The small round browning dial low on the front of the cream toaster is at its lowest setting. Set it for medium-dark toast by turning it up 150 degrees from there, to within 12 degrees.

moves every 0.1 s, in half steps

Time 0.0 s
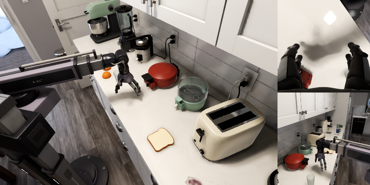C543 R466679447500600500404500528126t518426647i518574647m482574647r482426647e442617440

hold
Rt500508503i500496502m500496502r500504502
Rt500537510i500481507m500481507r500519507
Rt500569507i500458510m500458510r500542510
Rt500592489i500446508m500446508r500554508
Rt500580476i500450502m500450502r500550502
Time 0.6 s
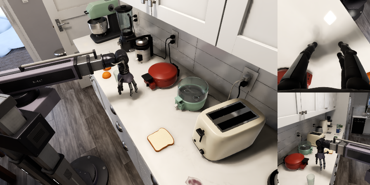C543 R466679447500600500404500528034t518491655i518541657m482541657r482459657e442617440

Rt500547478i500468499m500468499r500532499
Ri500491499m500490499r500510499
Rt499516488i500483498m500498499r500502499
Rt495505495i500472489m500496492r500504492
Rt488491500i500476473m500492475r500508475
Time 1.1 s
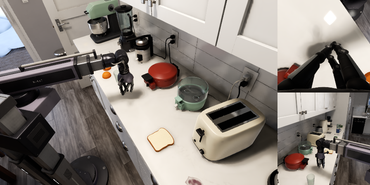C543 R466679447500600500404500528000t517521645i518530657m482510654r482490654e442617440

Rt484479501i500480457m500498458r500502458
Rt486478502i500487459m500503463r500497463
Rt494486501m500505474r500495474
Rt497494500i500504489m500500488r500500488
Ri500502495m500503495r500497495
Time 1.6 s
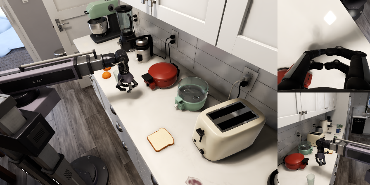C543 R466679447500600500404500528000t501499646i518512612m482509610r482491610e442617440

Rm500502498r500498498
R511500499499502496500t500499501i500500498
R526500497500504487500t500501501i500499499
R541498487498508477500
R555492474495514467500t500502500i500499499
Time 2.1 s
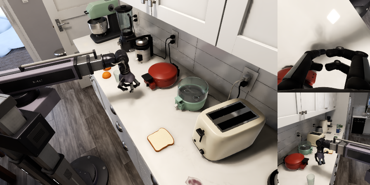C543 R472678445509600499405509531000t500499647i518512609m482511608r482489608e442617440

R560486457493520460500
R561478441490526457500
R554470428488528457500
R550464421488528457500
R544458413488528457500
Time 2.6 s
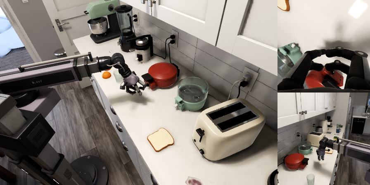C543 R486673432539591487421541546000t500500647i518511608m482511608r482489608e437617434

R538454411490528457500
R535448410489526459500
R532444411489524459500
R530440413489520459500
R530434413490518457500
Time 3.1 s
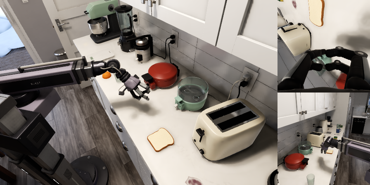C543 R497658406566567466457571556000t500500646i518511608m482511608r482489608e432617424

R530430417490516455500
R531426422492512456500
R531424428492508456500
R533418430492504456500
R531416436490498455500
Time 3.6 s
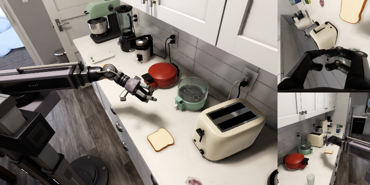C543 R506639386583535456493584553000t500500646i518511608m482511608r482489608e430617413

R530414440492492456500
R534420449493484458500
R543430454494476465500
R555444456496466472500
R563460454497460480500
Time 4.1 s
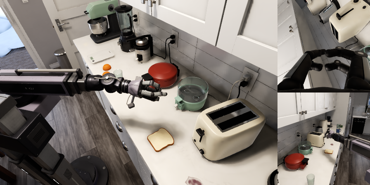C543 R517619373596504471512586550000t500500646i518511608m482511608r482489608e433617395

R571472450498460487500
R575480443496460491500
R571498435500460500500
R558524436503462511500
R545550432505466524500
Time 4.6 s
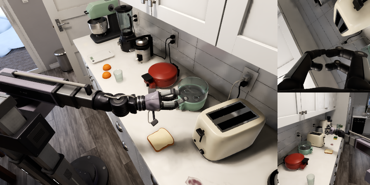C543 R535617359600501506496585552000t500500646i518511608m482511608r482489608e450617364

R529566429507472533500
R514572429508480538500
R503568434508486536500
R496558443508492531500
R494548450505496526500
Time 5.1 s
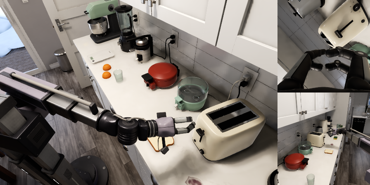C543 R538633343594526523465577554000t500500646i518511608m482511608r482489608e459617339

R494536463503498520500
R497524476502498513500
R498514487502500509500
R499508496
hold
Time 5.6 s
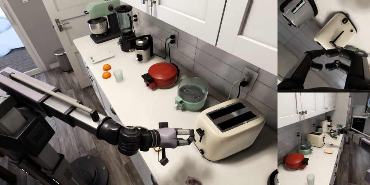C543 R537641336589538525454569555000t500500646i518511608m482511608r482489608e461617333

hold
Rt502497502i500498501
Rt511486505i500493502
Rt512486505
Rt511486504i500494503
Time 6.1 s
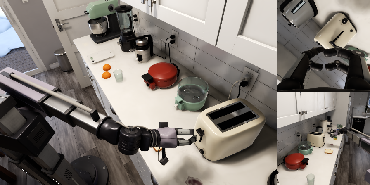C543 R537641336589538525454569555001t508490651i518507610m482511608r482489608e461617333

Rt510486502i500498504
Rt507486501i500499505
Rt505486500i500501505
Rt502486499i500501505
Rt500486498i500502505
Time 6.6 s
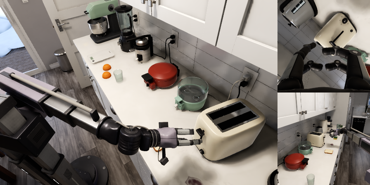C543 R537641336589538525454569555020t519469653i518505617m482511608r482489608e461617333

Rt500487498i500502505
Rt500493498i500502505
Rt500499498i500502505
Ri500502505
Rt500504499i500502505
R500506500t500504499i500503505e501506498
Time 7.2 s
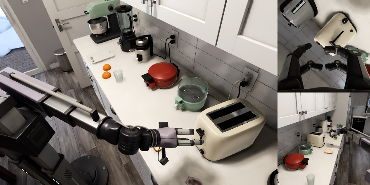C543 R537641336589538525454569555033t518460649i518509626m482511608r482489608e461617333

R500518500t500504499i500503505e501518498
R500534500t500503499i500503505e501534498
R500546500t500503499i500503505e501542498
R500556500t500503499i500504504e502546499
R500560500t500502498i500504504e504548499
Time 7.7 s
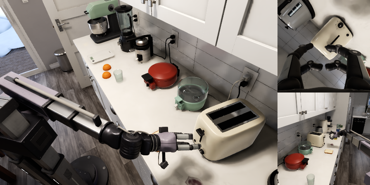C543 R537650336589539525454569555033t518465648i518514634m482511608r482489608e461626333

R500558500t500502498i500504504e502546499
R500552500t500502498i500504504e501546498
R500552500t500504498i500504504e501546498
R500550500t500504498i500504504e501546498
R500550500t500504498i500504504e501546498
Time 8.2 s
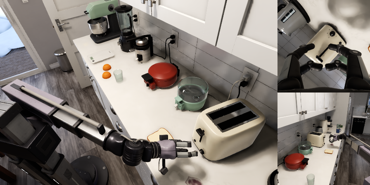C543 R537663336588540525453569555034t518470645i518520640m482511608r482489608e461638333

R500550500t500504498i500504503e501546498
R500550500t500504498i500505503e501544498
R500550500t500504498i500505503e501544498
R500548500t500504497i500505503e501546498
R500542500t500504497i500504503e498546499
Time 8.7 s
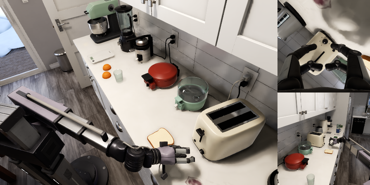C543 R537675336588540525453569555035t518476641i518527645m482511608r482489608e461651333

R500530500t500504497e498534499
Ri500501501
hold
hold
hold
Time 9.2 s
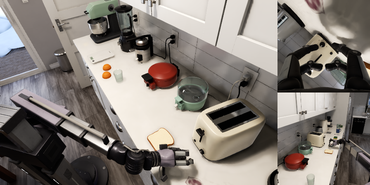C543 R537679336589538525454570555034t518480638i518530647m482511608r482489608e461655333

hold
R513502506
R527504514499502502500
R542506521
R550506523499504502500
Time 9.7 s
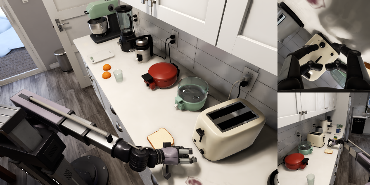C543 R542679339589539524454569556034t518480638i518530647m482511608r482489608e466655336

R548506522499504502500
R542506521499502502500
R535504516499502502500
R527504514
R518502511500502500500
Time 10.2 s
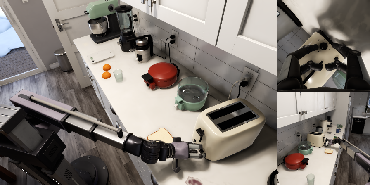C543 R552681343588542522454568556034t518480638i518530647m482511608r482489608e475655341

R511502505500502500500
R505502504
hold
R500500500
hold
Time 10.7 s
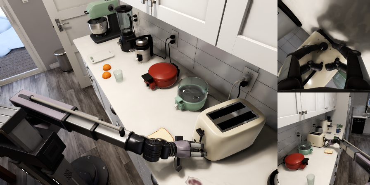C543 R554681344588542521454568557034t518480638i518530647m482511608r482489608e477655342

Rt500511498i500492500
Rt500515497i500490499
Rt500518494i500487497
Rt500518492i500487496
Rt500518492i500487496
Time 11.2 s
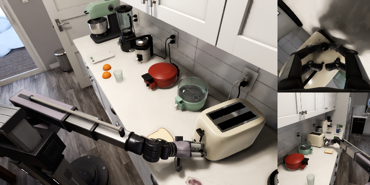C543 R554680344589541521454569557018t518487639i518521646m482511608r482489608e477655342

Rt500518492
Rt501518492i500487496
Rt501518492
hold
Rt501518492
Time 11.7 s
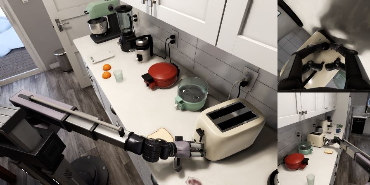C543 R554680343589541521455569557017t519489640i518521646m482511608r482489608e477655342

hold
hold
hold
hold
R504502501512496503500
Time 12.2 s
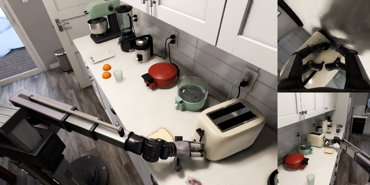C543 R554680343589541521455569557017t519489641i518521646m482511608r482489608e477655342

R505500497526492505500
R507498492537492509500
R509498490542494512500
R510498488546496515500
R512498487545498517500t500515492i500483495
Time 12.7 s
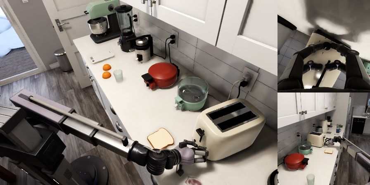C543 R555679341584539538447542574017t520493640i518526647m482511608r482489608e481655331

R512500489544502521500t500515492
R509502490541502522500i500480494
R509504492543502525500t500514493i500479494
R509506492540502526500
R510506493539502530500t500515492i500478494
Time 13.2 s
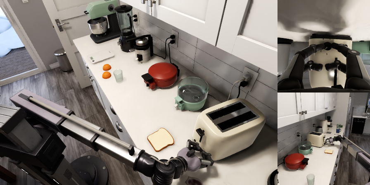C543 R556679339576540551444500583016t519495640i518528647m482511608r482489608e487655321

R510508495539500532500
R509508496538498534500
R509508496536498535500
R509508498532496534500
R510508501528494533500
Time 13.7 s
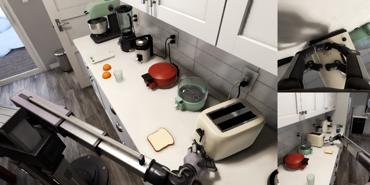C543 R557681338562543565449459575016t519496640i518529648m482511608r482489608e496655311

R508508502523492530500
R507506504516494523500
R505504504
hold
hold
Rt500490499i500510500
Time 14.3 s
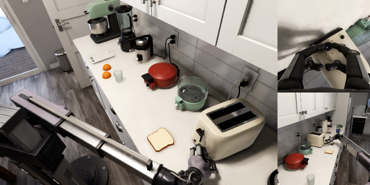C543 R558682337554544571453446569016t519497639i518529648m482511608r482489608e503655306

Rt500491500i500509500
Rt499491500i500508499
Rt499491500i500507499
Rt499490500i500501499
Ri500499500
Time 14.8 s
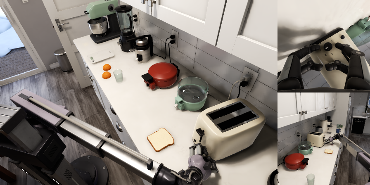C543 R558682338554544571453446569039t518483639i518538647m482511608r482489608e503655307

Ri500498500
Rt500499499
hold
Rt500501499
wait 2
R495496503492504485500
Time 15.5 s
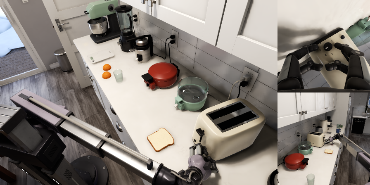C543 R558682338554544571453446569041t518480638i518537647m482511608r482489608e503655307

R490492505480508469500
R485490510467508457500
R484490512458506452500
R486492513451504454500
R488494513450500458500
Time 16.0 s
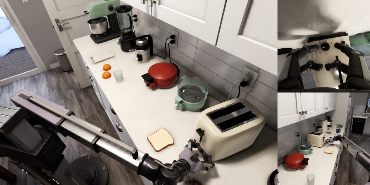C543 R556680340571541557445482581041t518480638i518537647m482511608r482489608e489655319

R491498510448498464500
R493500510447498468500
R494502513444498471500
R496502513443500473500
R499504512446502478500
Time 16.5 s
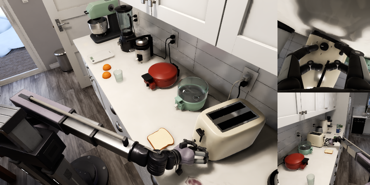C543 R554680343584540537447544573041t518480638i518537647m482511608r482489608e480655332

R499504512453502484500
R499506510461504491500
R498504508473504494500
R499502504484504497500
hold
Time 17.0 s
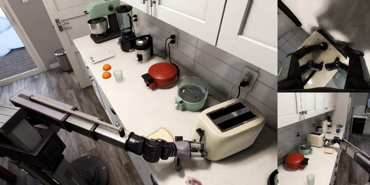C543 R554681344588542522454568557041t518480638i518537647m482511608r482489608e477655342

hold
hold
Rt500512501i500491501
Rt500518494i500487498
Rt500518493i500487498
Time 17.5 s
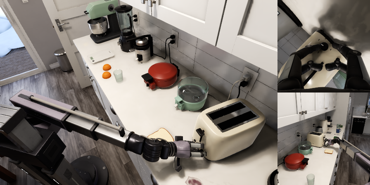C543 R554681344588542521454569557029t518485639i518531647m482511608r482489608e477655342

Rt501518492i500487497
Rt501518492i500487496
Ri500487496
Ri500488496
Ri500488496
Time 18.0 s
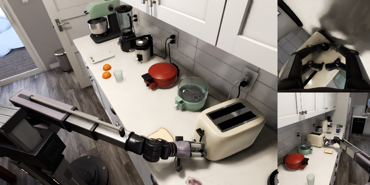C543 R554681344589541521455569556017t519488640i518521645m482511608r482489608e477655342

Rt500517491
hold
hold
R499500502512496501500
R501496496524492505500
R504496493535492508500
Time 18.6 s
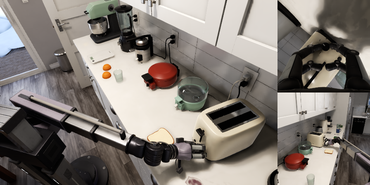C543 R554680343587540527452562561017t519490639i518523645m482511608r482489608e478655338

R505494489543496510500
R508494488544498513500
R508496488543500517500i500484495
R506498487542500519500t500511493
R505500489540502520500i500481495
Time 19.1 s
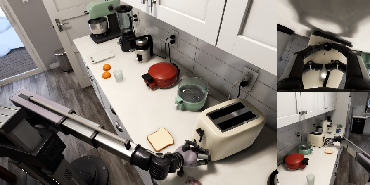C543 R555679340581539544445528578017t519495637i518527646m482511608r482489608e483655327

R507502492539502522500
R506502493539502524500t500510495i500480494
R507502492538502526500t500511494
R508504494538502528500
R508504494533500528500
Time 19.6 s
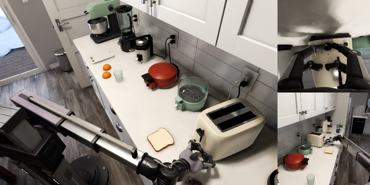C543 R556680339572541556445487582017t519495638i518528646m482511608r482489608e490655318

R507504496530500525500
R507504498523500521500
R505502497516498515500
R504500499510498509500
hold
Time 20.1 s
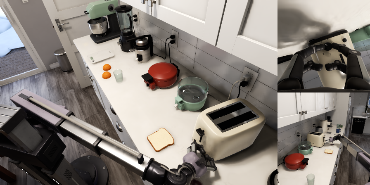C543 R557681338566542563447466578017t519495638i518528646m482511608r482489608e495655312

hold
hold
R504500501503500503500
R504502499506500508500
R504502499509498511500
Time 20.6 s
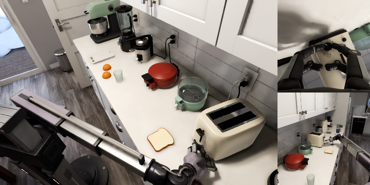C543 R557681338564542564448463577017t519495638i518528646m482511608r482489608e496655312

R504502499511498512500
R504502499509498511500
R504502499506498508500
R504500501
hold
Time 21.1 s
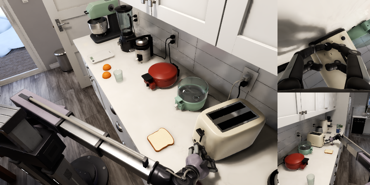C543 R557682338560543568450454573017t519495638i518528646m482511608r482489608e499655309

hold
R504500501500500500500t500489501i500510500
Rt499491500
Rt499491500i500512501
Rt499491500i500509500
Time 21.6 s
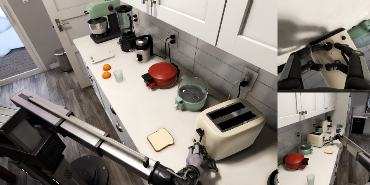C543 R558682338560543568450453573035t518486638i518538647m482511608r482489608e500655309

Rt500491501i500501500
Rt500493501i500498500
Rt500497501i500496500
hold
Rt500501499
hold
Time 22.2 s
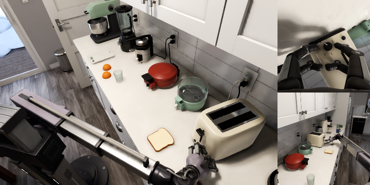C543 R558682338560543568450454573042t518479639i518536647m482511608r482489608e500655309

hold
R492500498501500498500t500501499
R483498495499500496500
R472494490498502493500
R464490487496504491500
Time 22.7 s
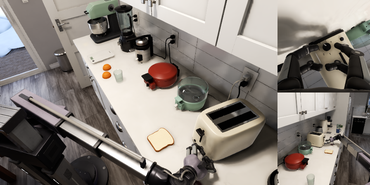C543 R556681337561542568449455573040t518480637i518536647m482511608r482489608e496655309

R453484482496504486500
R444480479495506482500
R438474478494506477500
R438474478497504476500
R442478479495504480500
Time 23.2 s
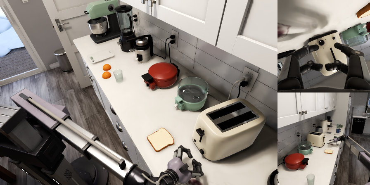C543 R541676332570533563446467578040t518481637i518536647m482511608r482489608e477655307

R447484480496504484500
R458490486497502489500
R472494490496500493500
R485498494
hold
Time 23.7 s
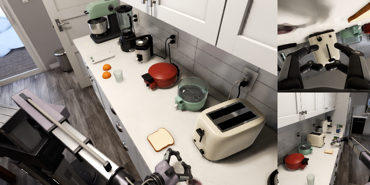C543 R531673328574529560445475580040t518481637i518536647m482511608r482489608e466655306

hold
hold
Rt500497502i500502501m500501504r500499504
Rt500486507i500511502m500510521r500490521
Rt500469512i500524503m500533537r500467537
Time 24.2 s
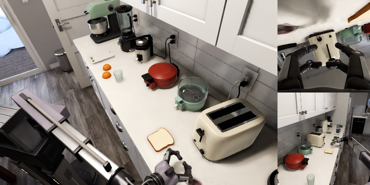C543 R531673328574529561445475580053t518473642i518542648m482515621r482485621e466655306

Rt500454508i500532500m500550534r500450534
Rt500461503i500528498m500553518r500447518
Rt500475498
Ri500507498m500517498r500483498
hold
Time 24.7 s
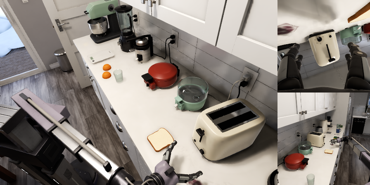C543 R531673328574529561445475580126t518427647i518573647m482572647r482427647e466655306

hold
hold
hold
hold
hold
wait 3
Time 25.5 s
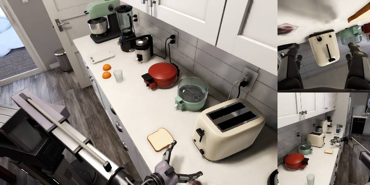C543 R531673328574529561445475580126t518426647i518574647m482574647r482426647e466655306

hold
hold
hold
hold
